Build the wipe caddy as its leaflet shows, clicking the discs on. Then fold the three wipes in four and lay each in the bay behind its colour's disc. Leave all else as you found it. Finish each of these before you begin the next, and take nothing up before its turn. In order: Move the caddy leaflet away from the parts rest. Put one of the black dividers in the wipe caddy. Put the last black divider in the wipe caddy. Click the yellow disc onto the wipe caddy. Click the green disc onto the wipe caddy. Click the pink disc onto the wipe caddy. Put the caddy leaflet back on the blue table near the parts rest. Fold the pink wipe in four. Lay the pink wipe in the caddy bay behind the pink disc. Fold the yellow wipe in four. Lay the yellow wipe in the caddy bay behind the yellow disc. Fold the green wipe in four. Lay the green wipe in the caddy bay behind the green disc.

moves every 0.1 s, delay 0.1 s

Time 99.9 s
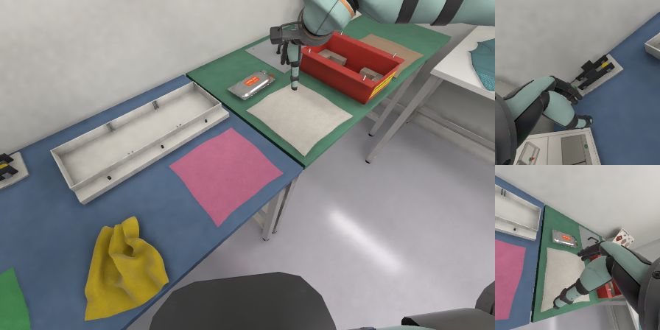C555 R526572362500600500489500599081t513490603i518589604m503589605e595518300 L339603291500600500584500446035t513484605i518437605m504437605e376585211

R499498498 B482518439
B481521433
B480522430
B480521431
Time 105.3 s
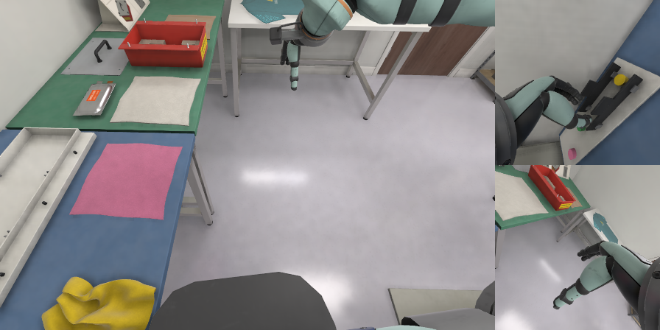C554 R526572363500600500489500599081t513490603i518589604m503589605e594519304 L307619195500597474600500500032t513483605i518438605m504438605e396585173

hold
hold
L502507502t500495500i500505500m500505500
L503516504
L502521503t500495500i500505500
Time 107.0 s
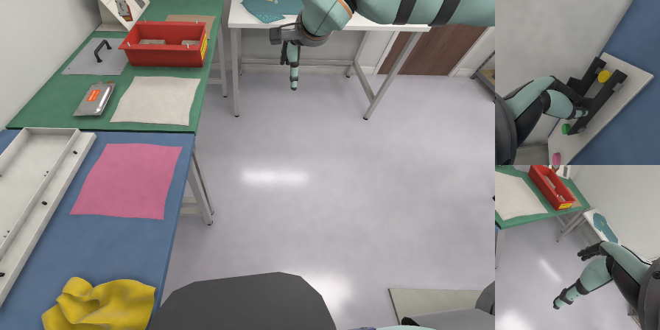C554 R526572363500600500489500599081t513490603i518589604m503589605e594519304 L307631197500597474600500500002t513469606i518454606m503454606e397590176

Lt504470484i498519489m501509494
hold
L502498499i501520490m501510495
L502496499
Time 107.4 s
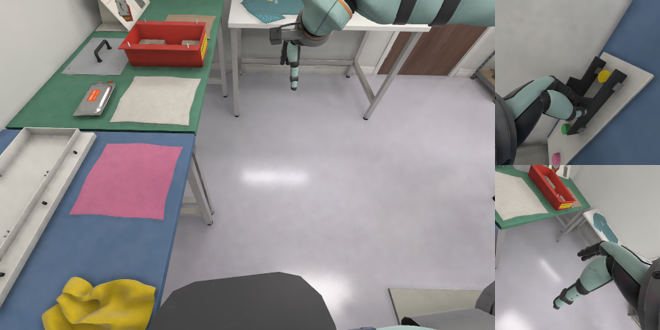C554 R526572363500600500489500599081t513490603i518589604m503589605e594519304 L307631197500597474600500500000t513466604i518455605m505454605e398590176

L501484499
L501470500
L503459503500501500500
L505454509500503500500
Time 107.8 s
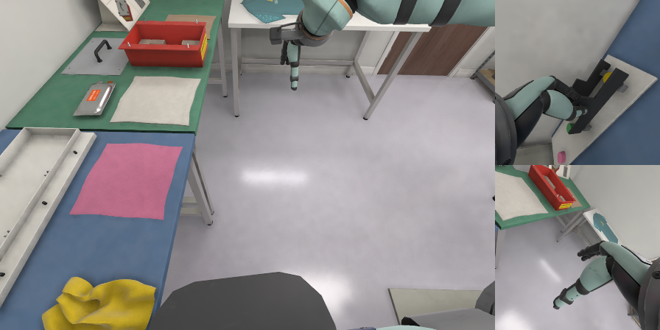C554 R526572363500600500489500599081t513490603i518589604m503589605e594519304 L308620198500597474600500499000t513466604i518455606m504454605e396586174

L511466524500507500500
L516481540500511500500
L519491548500512499500
L520495550500513499500
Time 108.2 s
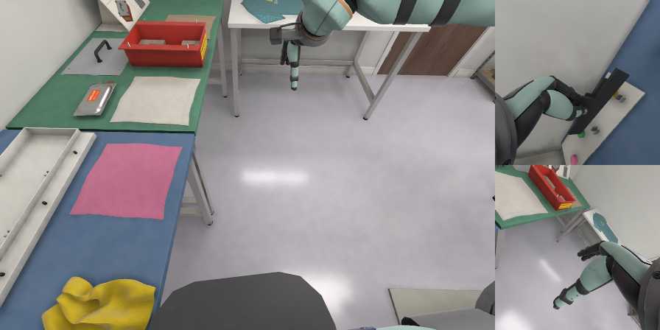C554 R526572363500600500489500599081t513490603i518589604m503589605e594519304 L312611210496596474599500487000t513466604i518455606m504454605e394584175

L520496550500513500500m500512494
L520496549501513500500
L520496549501514499500
L519497550501515499500
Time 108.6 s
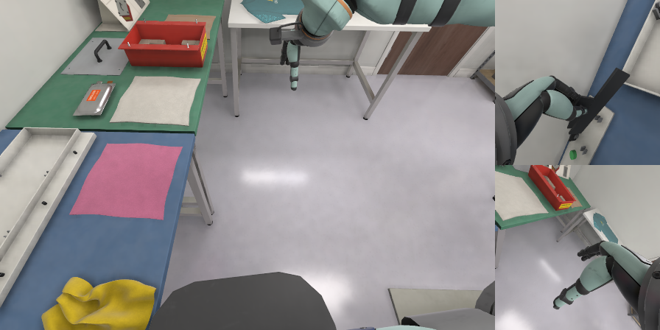C554 R526572363500600500489500599081t513490603i518589604m503589605e594519304 L320610232491596475595500468000t513466604i518455605m506454606e390585180

L517497551501515500500
L516497551501516500500
L515497551501517500500
L513498551501517500500
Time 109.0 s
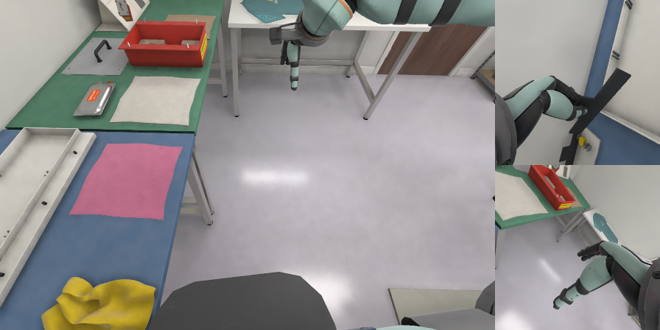C554 R526572363500600500489500599081t513490603i518589604m503589605e594519304 L328609258485596478583500444000t513466604i518455605m507454606e384585189

L511498551501518499500
L510498551501519499500t504473486m497513493
L509498552501520500500
L508498552501520500500
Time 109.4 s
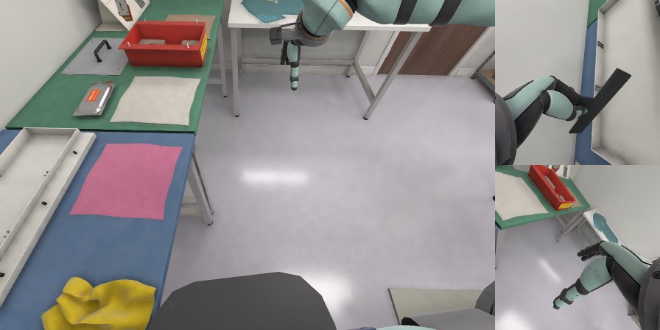C554 R526572363500600500489500599081t513490603i518589604m503589605e594519304 L331609281480597483564499423000t513466604i518455605m504454605e378583203

L507498552501521500500m501511494e492500538
L506498552501521500500e494501540
L506499552501521500500e496500541
L506498552502521500500e499500543
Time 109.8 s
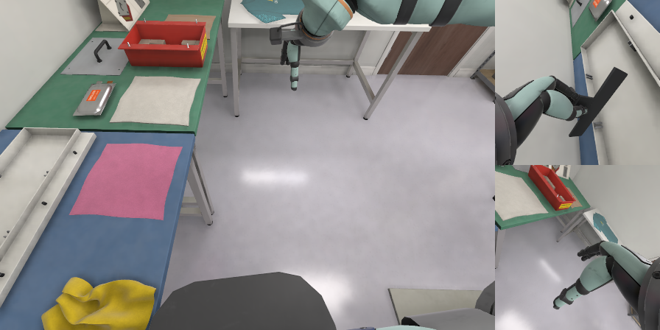C554 R526572363500600500489500599081t513490603i518589604m503589605e594519304 L333610305476597489537499407000t514466604i518455606m506454605e374582220

L506498552502521500500m498512493e501499547
L506500550501521501500e505500548
L505507543501518501500
L505515534501514500500
